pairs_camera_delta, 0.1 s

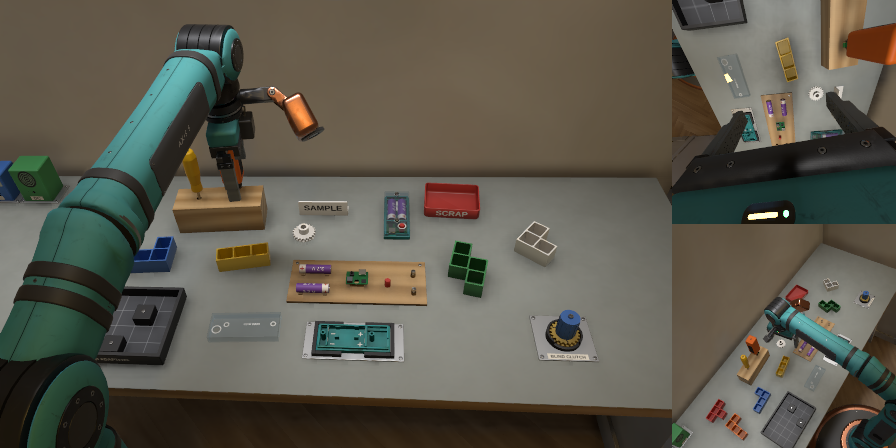R -175 -90 988, 6 73 68, -5 -68 73, 110. Base. Camera 846, -5 -73 -68

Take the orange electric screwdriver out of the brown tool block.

position x=-61 y=-7 z=+6 rotation rx=+0.1 ry=+1.1 rz=+1.8 | base forward=+0 left=+0 turn_left=+0.0
